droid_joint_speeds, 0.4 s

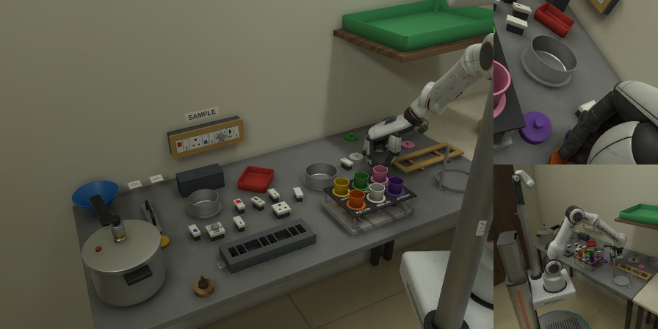R joints -2 24 107 37 53 -115, 608 148 32, -1 1 -100, 39 92 1, 2, tips 22 53 176, 34 76 178, 9 78 177, -14 57 90, -30 56 81. Torso joints 424. Base. Camera -692 509 842, 85 6 -52, 4 -100 -6

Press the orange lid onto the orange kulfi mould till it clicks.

[-0.02, -0.23, 0.00, -0.21, 0.16, 0.20, 1.00, 0.000, 0.000, 0.000, -0.001, -0.003, -0.001, 0.000, -0.003, -0.001, -0.002, 0.002, -0.014, 0.000, 0.004, -0.011, 0.000, 0.000, 0.000, 0.000]
